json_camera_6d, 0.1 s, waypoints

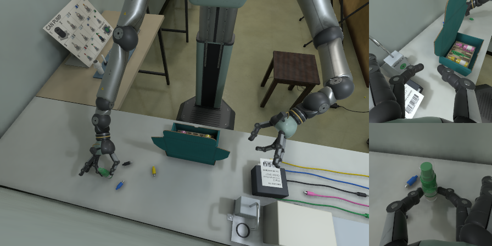R -347 220 815, 7 100 5, -100 7 0, 24, tips 0 -22 144, 23 100 131, 0 20 146, -23 100 131. L 268 73 683, -76 59 27, -33 -71 62, 28, tips 0 24 145, 23 -103 129, 0 -22 147, -23 -103 129. Base. Camera 837, -4 -52 -86
{"right": {"position": [-0.347, 0.220, 0.815], "rotation": [0.001, 0.052, -0.999, -0.997, 0.074, 0.003], "gripper": 0.024, "thumb": [0.000, -0.022, 0.144], "index": [0.023, 0.100, 0.131], "middle": [0.000, 0.020, 0.146], "ring": [-0.023, 0.100, 0.131]}, "left": {"position": [0.268, 0.073, 0.683], "rotation": [-0.560, -0.379, -0.737, -0.333, -0.711, 0.619], "gripper": 0.028, "thumb": [0.000, 0.024, 0.145], "index": [0.023, -0.103, 0.129], "middle": [0.000, -0.022, 0.147], "ring": [-0.023, -0.103, 0.129]}, "base": [0.000, 0.000, 0.000]}

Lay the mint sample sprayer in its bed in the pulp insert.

{"right": {"position": [-0.347, 0.211, 0.806], "rotation": [-0.009, 0.055, -0.998, -0.998, 0.066, 0.012], "gripper": 0.009, "thumb": [0.000, -0.010, 0.141], "index": [0.023, 0.089, 0.139], "middle": [0.000, 0.002, 0.140], "ring": [-0.023, 0.089, 0.139]}, "left": {"position": [0.268, 0.073, 0.683], "rotation": [-0.560, -0.379, -0.736, -0.333, -0.711, 0.619], "gripper": 0.028, "thumb": [0.000, 0.024, 0.145], "index": [0.023, -0.103, 0.129], "middle": [0.000, -0.022, 0.147], "ring": [-0.023, -0.103, 0.128]}, "base": [0.000, 0.000, 0.000]}
